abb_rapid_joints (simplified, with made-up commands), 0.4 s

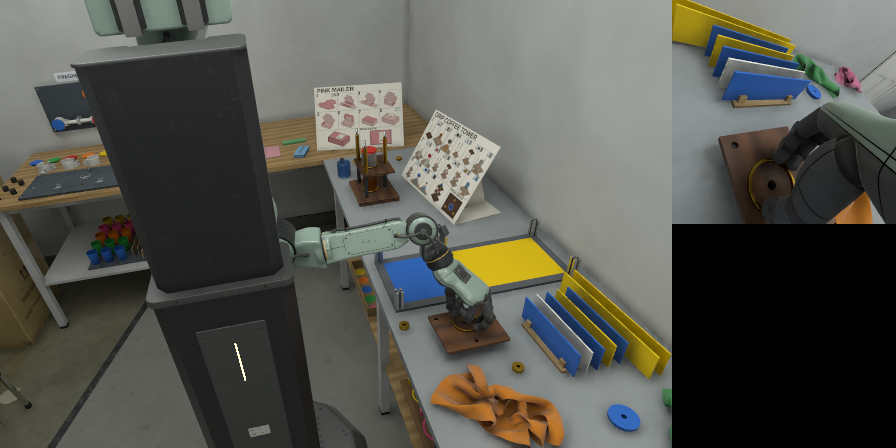R joints 98 9 89 -25 -70 44, -67 -536 66, 0 0 -100, -76 -65 1, 44, tips 19 24 149, 31 86 150, 8 90 150, -13 50 68. Torso joints 726. Base. Camera -811 -120 885, 83 -12 -54, -19 -98 -7
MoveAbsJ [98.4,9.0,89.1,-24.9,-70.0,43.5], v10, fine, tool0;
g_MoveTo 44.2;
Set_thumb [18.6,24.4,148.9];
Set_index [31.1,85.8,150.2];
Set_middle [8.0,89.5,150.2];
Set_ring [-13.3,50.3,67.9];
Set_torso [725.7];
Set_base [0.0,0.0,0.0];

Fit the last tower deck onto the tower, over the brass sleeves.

MoveAbsJ [93.3,8.1,100.8,-23.3,-79.3,38.3], v300, fine, tool0;
g_MoveTo 29.4;
Set_thumb [21.1,50.2,142.8];
Set_index [29.8,73.3,147.3];
Set_middle [8.1,76.8,146.2];
Set_ring [-13.3,52.2,67.0];
Set_base [-0.2,0.0,0.0];
